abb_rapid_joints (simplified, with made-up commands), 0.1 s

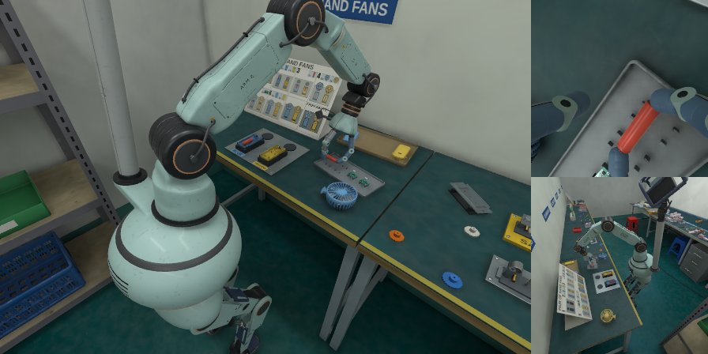R joints 12 40 83 0 74 -7, 443 -111 52, -42 5 -91, 90 -9 -42, 56, tips 0 -34 147, 32 18 147, -32 18 147. Torso joints 258. Base. Camera -263 -483 572, 56 54 -63, 70 -72 0
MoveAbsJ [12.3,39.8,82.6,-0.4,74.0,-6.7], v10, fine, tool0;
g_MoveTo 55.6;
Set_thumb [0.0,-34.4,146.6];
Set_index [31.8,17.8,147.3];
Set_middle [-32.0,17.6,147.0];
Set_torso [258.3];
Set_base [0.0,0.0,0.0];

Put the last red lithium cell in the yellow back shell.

MoveAbsJ [7.3,34.4,89.8,-4.9,71.6,-12.7], v300, fine, tool0;
g_MoveTo 40.5;
Set_thumb [0.0,-34.5,145.9];
Set_index [26.9,16.6,146.0];
Set_middle [-27.0,16.6,146.0];
Set_base [0.0,0.1,0.0];
